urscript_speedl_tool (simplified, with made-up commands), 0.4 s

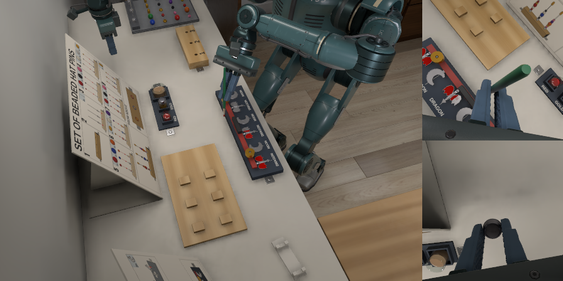R -341 724 975, 0 100 0, -37 0 93, 24. L 17 697 717, -33 81 -48, -83 -1 56, 7. Base. Camera 843, -2 78 63, 100 3 0

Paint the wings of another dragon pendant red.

right: speedl(in_tool([0.000, 0.000, 0.000, 0.00, 0.00, 0.00]), a=5)
right: rq_move(215)
left: speedl(in_tool([-0.079, -0.130, 0.035, 0.37, 0.01, -0.49]), a=5)
left: rq_move(254)
set_base([0.000, 0.000, 0.000])
